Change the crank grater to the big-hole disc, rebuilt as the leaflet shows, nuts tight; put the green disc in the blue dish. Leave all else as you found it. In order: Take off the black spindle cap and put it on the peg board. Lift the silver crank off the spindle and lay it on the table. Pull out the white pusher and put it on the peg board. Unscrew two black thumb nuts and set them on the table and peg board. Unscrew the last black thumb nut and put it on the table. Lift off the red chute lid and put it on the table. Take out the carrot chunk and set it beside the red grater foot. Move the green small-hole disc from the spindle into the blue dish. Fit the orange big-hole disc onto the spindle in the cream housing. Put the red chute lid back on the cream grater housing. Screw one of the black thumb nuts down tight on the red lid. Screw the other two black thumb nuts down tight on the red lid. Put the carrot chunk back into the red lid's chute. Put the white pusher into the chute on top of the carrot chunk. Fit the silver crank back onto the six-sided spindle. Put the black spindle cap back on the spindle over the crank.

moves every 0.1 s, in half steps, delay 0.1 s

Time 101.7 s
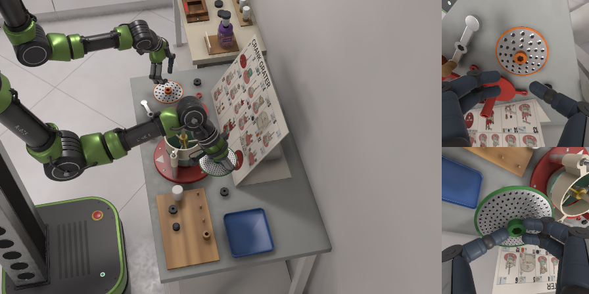C555 R509842471512596526435488575017t500483629i512518631m488516630e408794446 L461875587519596478542512590037t500528629i512472630m488473630e366798550

R570542392498502498500 Lt500500501
R568548396
R561564405
R555580415
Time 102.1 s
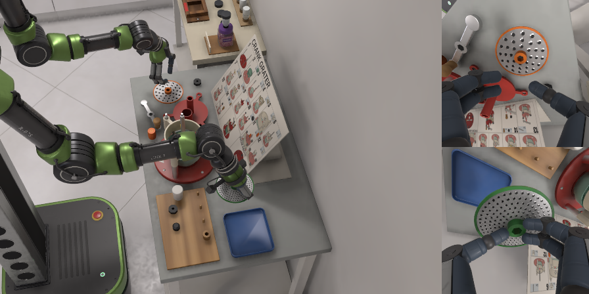C555 R519849455513596526435488575017t500483629i512518631m488516630e415791443 L461875587519596478542512590037t500527630i512473630m488473631e366798550

R542596436
R528600455
R513588477
R505566488
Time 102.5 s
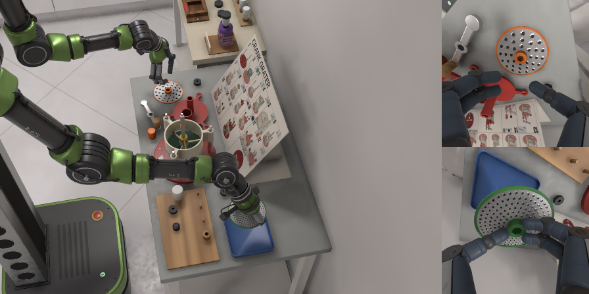C555 R528863443513596526435488575017t500483629i512518631m488516630e425787440 L461875587519596478542512590037t500528630i512473630m488473631e366798550

R498538498
R496518500
hold
R498498500500500498500
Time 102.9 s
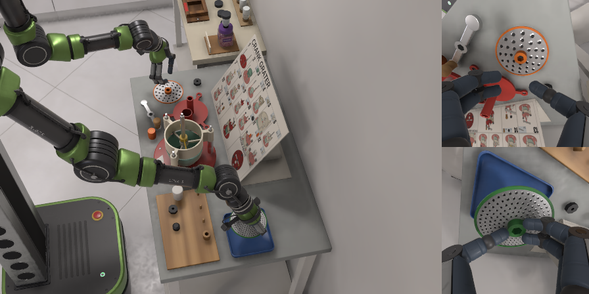C555 R528872442513596526435489575017t500483629i512518631m488516630e429784439 L461875587519596478542512590037t500528630i512473630m488473631e366798550

hold
hold
R498498500
R498502500 L498504500
R498516500e504516500 L498516500e504518502
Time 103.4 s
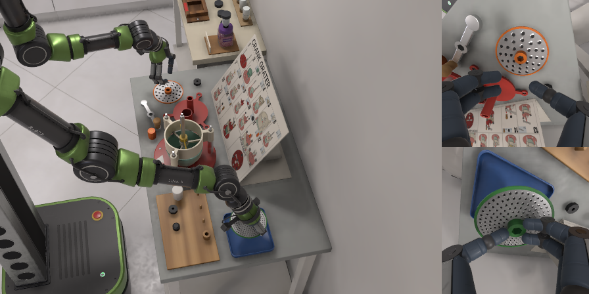C555 R528872442514596526435489575017t500483629i512518631m488516630e429784439 L461875587519596478542512590037t500528630i512473630m488473631e366798550

R498534500e504534500 L498534500e504536502
R498550500e504548500 L498552500e504552502
R498556500e506552500 L500558500e504554502
R498552500e504552500 L500554500e504554502
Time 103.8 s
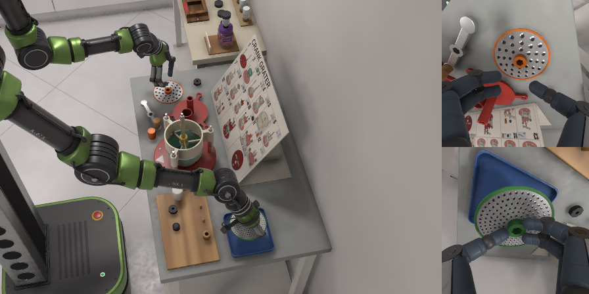C555 R528879442514596526435489575017t500483629i512518631m488516630e429791439 L461882587519596478542512590037t500528630i512473630m488473631e366805550

R498538500e500546500 L498538500e502546500
L498520500
hold
hold
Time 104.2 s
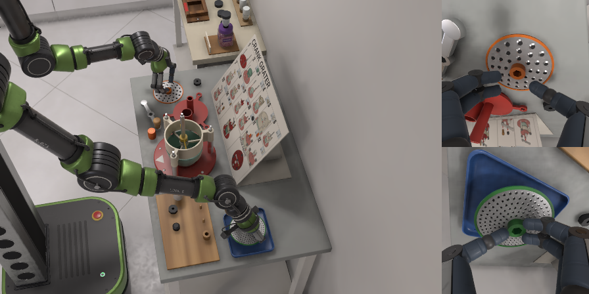C555 R529885442514596526435489575017t500483629i512518631m488516630e429797439 L461888587519596478542512590037t500528630i512473630m488473631e366810550

hold
R498500500
hold
L498500500
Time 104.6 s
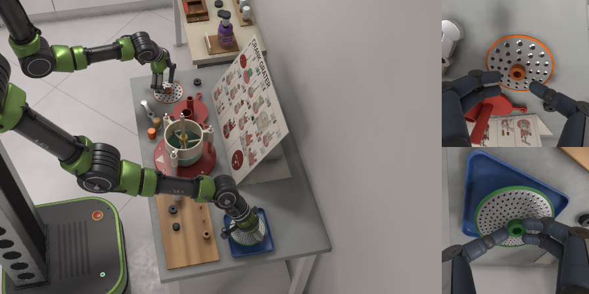C555 R528885442514596526435489575017t500483629i512518631m488516630e429797439 L461888587519596478542512590037t500528630i512473630m488473631e366811550

R502506502498500500500 L498508500
R504514504496502500500 L498522502
R506526504 L498532502
R502532502 L498536502t500497500i500502501m500503500
